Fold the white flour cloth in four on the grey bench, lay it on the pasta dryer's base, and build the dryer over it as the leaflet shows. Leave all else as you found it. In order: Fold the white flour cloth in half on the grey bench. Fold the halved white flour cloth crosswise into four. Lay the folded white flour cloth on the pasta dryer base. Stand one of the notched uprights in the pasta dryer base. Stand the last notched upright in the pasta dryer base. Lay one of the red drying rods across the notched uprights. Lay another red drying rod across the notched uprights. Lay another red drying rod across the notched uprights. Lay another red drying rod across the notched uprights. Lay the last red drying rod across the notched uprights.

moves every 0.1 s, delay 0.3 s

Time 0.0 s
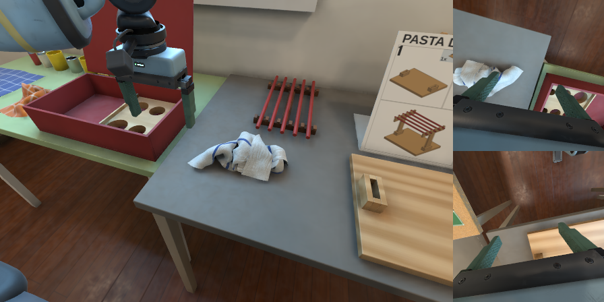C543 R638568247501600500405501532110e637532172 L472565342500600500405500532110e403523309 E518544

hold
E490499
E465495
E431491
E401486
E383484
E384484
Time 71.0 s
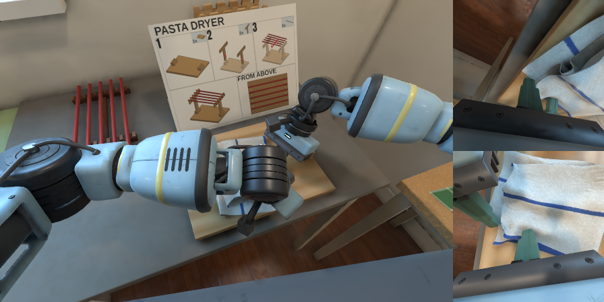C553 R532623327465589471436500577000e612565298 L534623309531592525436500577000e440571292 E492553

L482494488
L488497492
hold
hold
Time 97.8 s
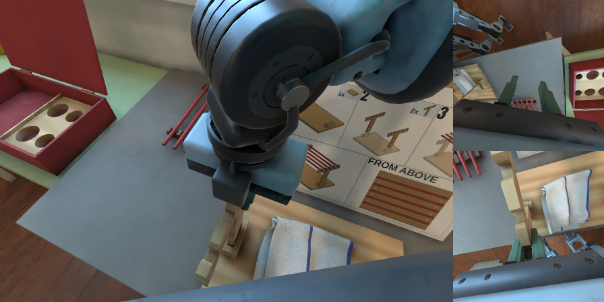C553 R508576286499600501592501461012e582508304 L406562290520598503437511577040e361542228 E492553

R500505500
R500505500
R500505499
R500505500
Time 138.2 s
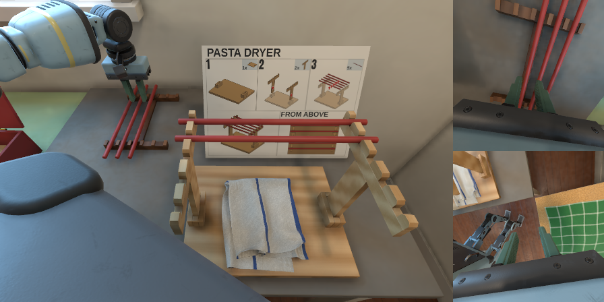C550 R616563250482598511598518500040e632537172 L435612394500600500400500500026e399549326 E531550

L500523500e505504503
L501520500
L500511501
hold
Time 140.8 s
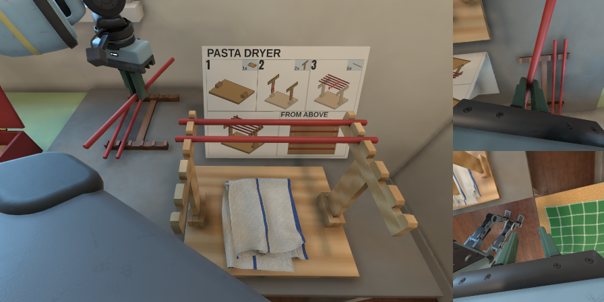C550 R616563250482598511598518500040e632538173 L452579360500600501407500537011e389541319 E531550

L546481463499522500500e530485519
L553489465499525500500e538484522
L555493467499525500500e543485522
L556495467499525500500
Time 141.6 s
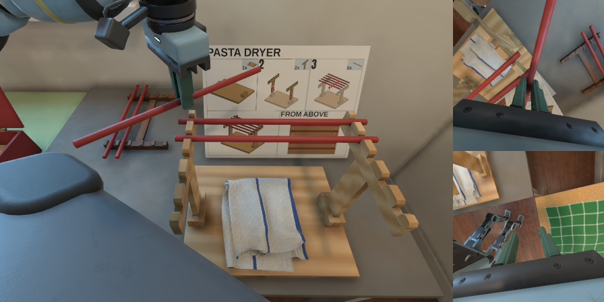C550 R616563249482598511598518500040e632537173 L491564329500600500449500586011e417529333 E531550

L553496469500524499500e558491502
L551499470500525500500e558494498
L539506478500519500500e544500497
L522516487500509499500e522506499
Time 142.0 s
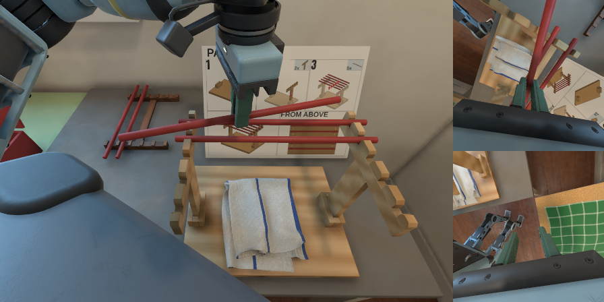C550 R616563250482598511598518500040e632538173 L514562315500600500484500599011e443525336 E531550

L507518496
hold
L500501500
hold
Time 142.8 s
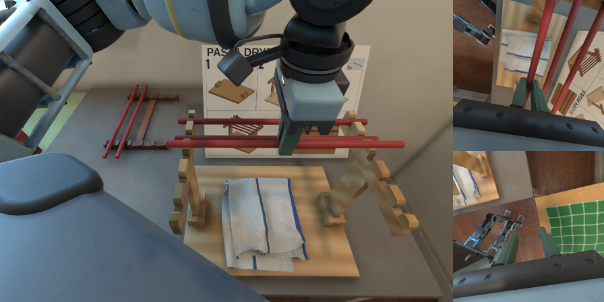C550 R616563249482598511598518500040e632537173 L526567308500600500501500600011e455527335 E531550

L499517500500500501500
L500511500
hold
hold
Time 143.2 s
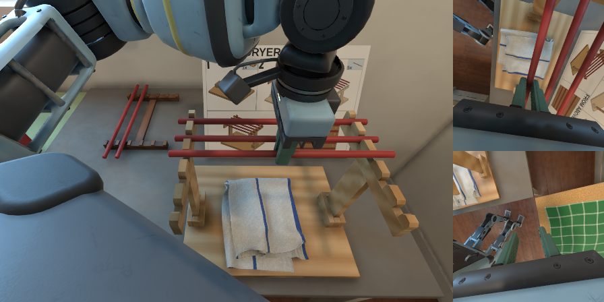C550 R616563249482598511598518500040e632537172 L525574308500600500501500600011e455531336 E531550

hold
L500500499500500500515
hold
L500500500
hold
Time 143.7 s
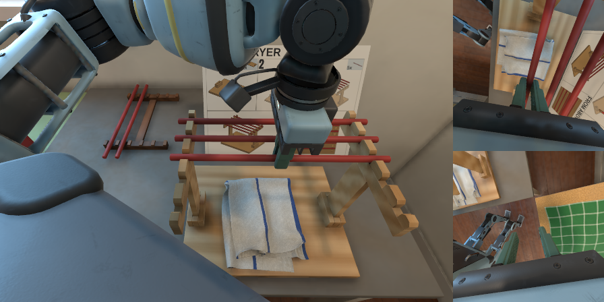C550 R616563249482598511598518500040e632537172 L526575308500600500501500600011e455531336 E531550

L500491500
L500476500
L493466507500498500500
L481465520500495500500e477483499
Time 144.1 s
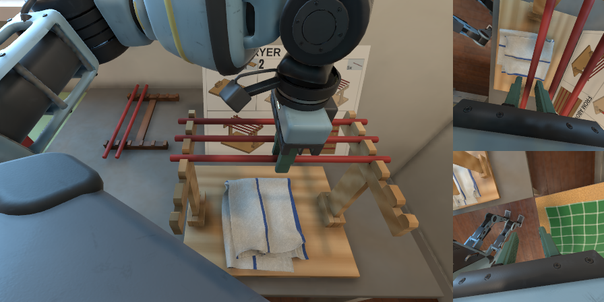C550 R616563249482598511598518500040e632537172 L525574308499600500501500600026e455531336 E531550

L468476533500492500500e461490501
L459492542500490500500
L454505546500488500500
L455507547500488500500
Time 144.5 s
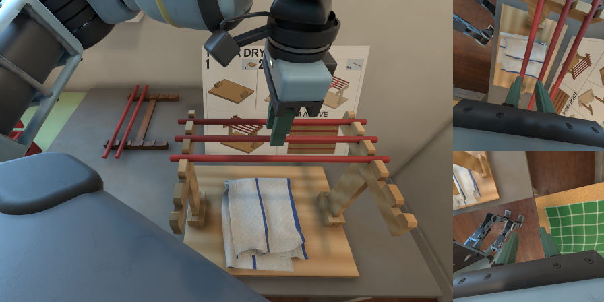C550 R616563250482598511598518500040e632538173 L518561316500600500494500600026e446525336 E531550

L455507547500488500500e452510494
L455507546500488500500
L455508546501488501500
L455509545500488501500
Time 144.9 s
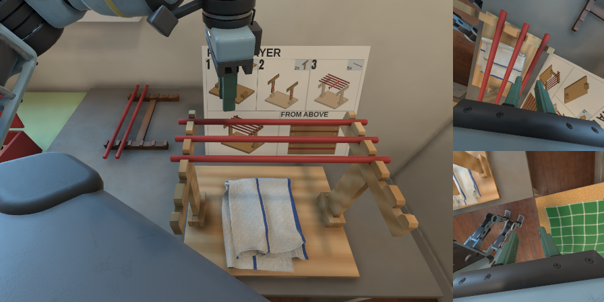C550 R616563250482598511598518500040e632537172 L499564336500600499477501597026e425530335 E531550

L454512544500485500500
L453516541501479500500e470509489
L452521538501473501500e472508487
L452524535500470501500e476509488
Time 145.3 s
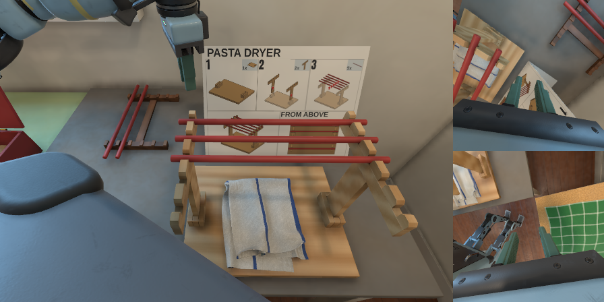C550 R616563250482598511598518500040e632538172 L479568355501600499458501591026e409535331 E531550

L452526535500470500500e478510488
L451526535501470500500
L451526535501469501500
L452526534501469501500
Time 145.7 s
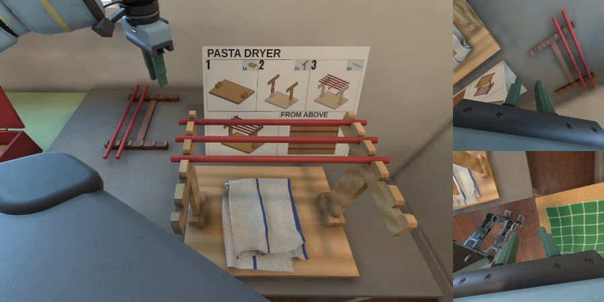C550 R616564250482598511598518500040e632538172 L458578371501600499424501565026e398539325 E531550

L454525533501471500500
L457523531501474500500
L466518525500479500500
L478512517500485500500
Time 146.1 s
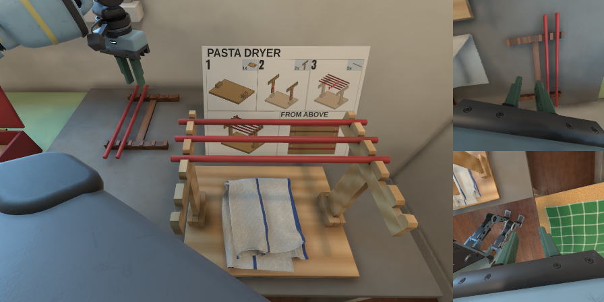C550 R616563250482598511598518500040e632538172 L437589386500600500403501525026e394543323 E531550

L488506510501491501500e502499501
L495502504e500497500
hold
hold
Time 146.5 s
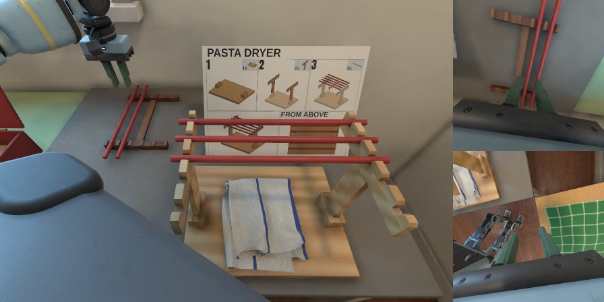C550 R616563250482598511598518500040e632538172 L426595394500600499400500501026e395545323 E531550

hold
hold
L501512500
L501526499
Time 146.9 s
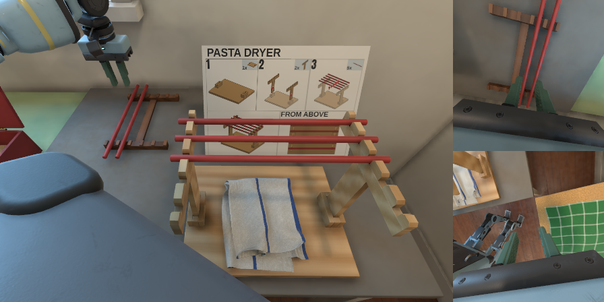C550 R616563250482598511598518500040e632537172 L426595394500600500400500501026e395544323 E531550

L500536499
L499539500
L500537500
L501533500
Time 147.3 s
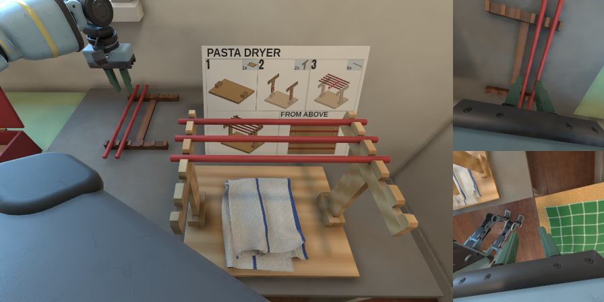C550 R616563250482598511598518500040e632537173 L426604394500600500400500501026e395547323 E531550

L501528500
L500525499
L500522500
L500519500e503503501
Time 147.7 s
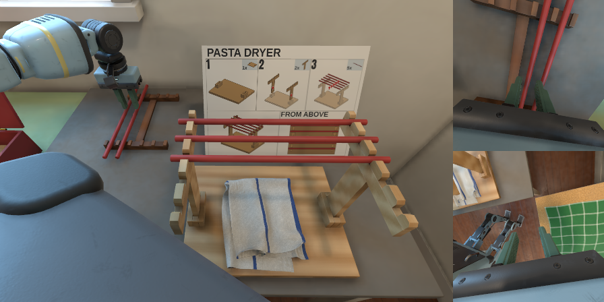C550 R616563250482598511598518500040e632537173 L426619394500600500400500501026e396551324 E531550

L500512500e503500502
hold
hold
hold
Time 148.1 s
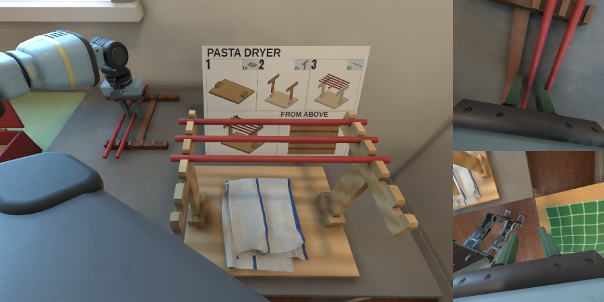C550 R616563250482598511598518500040e632537172 L426627394500600500400500501026e398553325 E531550

L500500500500500500474
hold
hold
hold
hold
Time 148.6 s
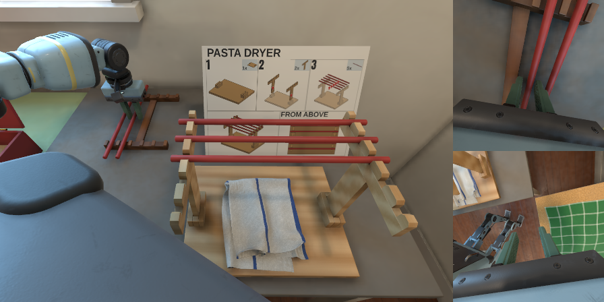C550 R616563250482598511598518500040e632538172 L426627394500600500400500501011e398553325 E531550

hold
L500491499
L500475499
L506460493500502499500
L515452480500505500500
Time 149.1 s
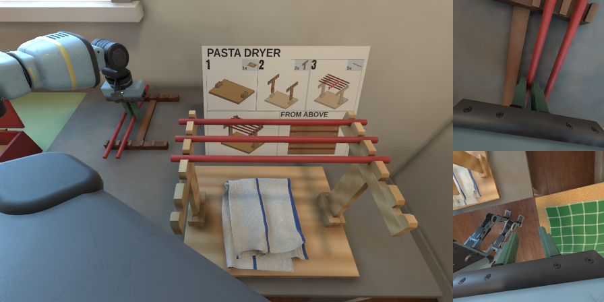C550 R616563250482598511598518500040e632538172 L426626394500600500400500501011e397553324 E531550

L523451468499508500500
L528454461499510500500
L530457459499510500500
L531458458499510500500
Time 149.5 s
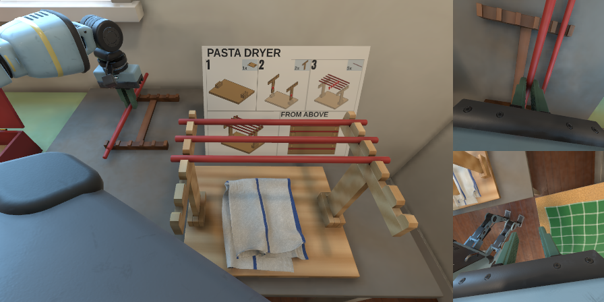C550 R616563250482598511598518500040e632538173 L432607386500600500400500508011e391547320 E531550

L531458458499511500500
L531458458499511500500e500488501
L532458458499511499500
L533458457499511499500
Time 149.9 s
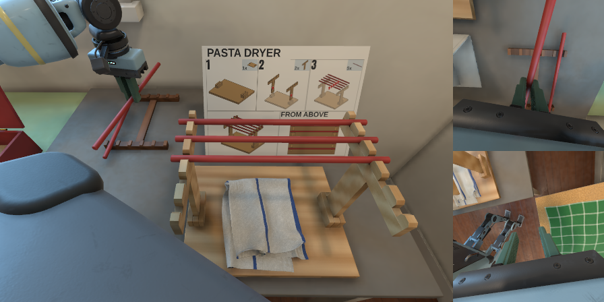C550 R616563250482598511598518500040e632538173 L444588368500600500403500523011e387544317 E531550

L536463457499513500500
L541471457499518500500
L547481458499522500500e530486519
L551489458499525500500e536485521
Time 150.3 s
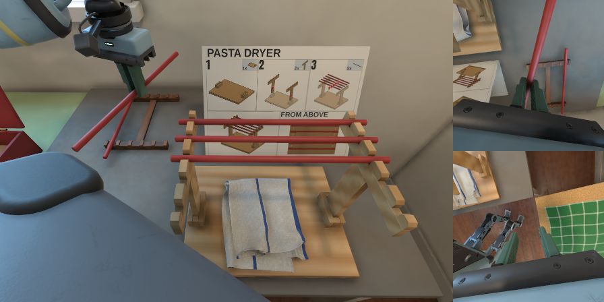C550 R616563250482598511598518500040e632538173 L459571350500600501408500540011e391539320 E531550

L554493458499527500500e544485522
L554495459499527499500
L554495459500528499500
L554494459500527499500
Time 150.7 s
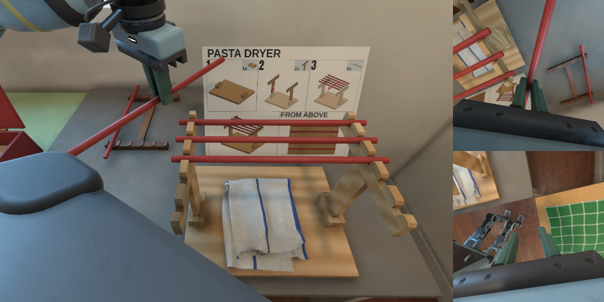C550 R616564250482598511598518500040e632538173 L479565332500600500428500569011e406533329 E531550

L553495459499527500500
L554495459499527500500e565486505
L552496461500527499500
L550498462500528499500
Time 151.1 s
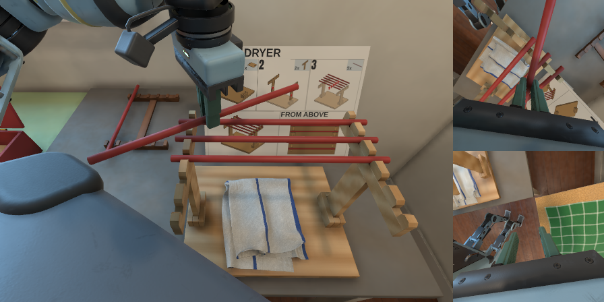C550 R616563250482598511598518500040e632537173 L503562314500600500462500592011e432528336 E531550

L538506470500521499500
L522517483500510499500
L508519494
L502510499499500500500
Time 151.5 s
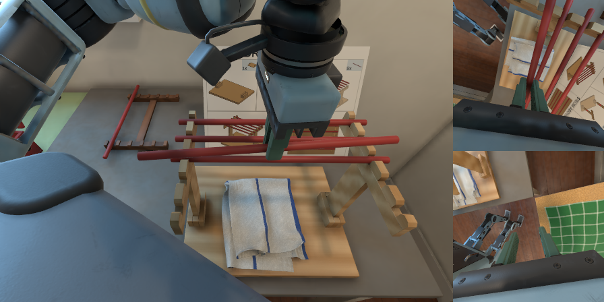C550 R616564250482598511598518500040e632538173 L523562299500600500499500600011e457525335 E531550

L500502500
L500500500500500500500
hold
L500504500
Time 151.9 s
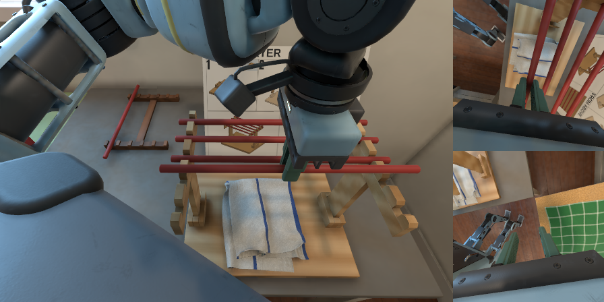C550 R616563250482598511598518500040e632538172 L525567297500600499501501600011e460528335 E531550

L500512500
L501518500500500501500
L501519500
L501515500
